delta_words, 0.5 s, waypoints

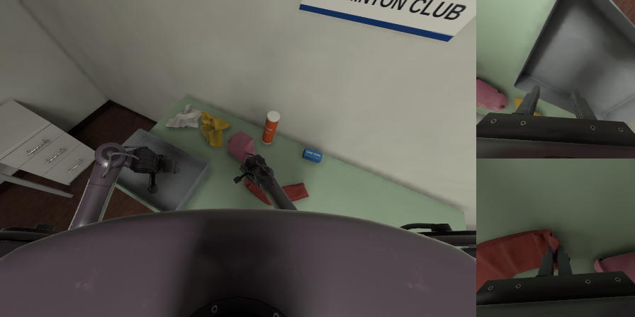R 56 800 302, -6 100 7, -67 -9 74, 6. L -296 642 279, 0 97 26, -100 0 0, 55. Base. Head 0 62. Camera 853, 0 88 47, 100 0 0

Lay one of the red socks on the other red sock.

R right 27 up 1 near 22 tipaway 21 ccw 6 tipleft 21 open 1 L away 1 tipaway 0 B500500500
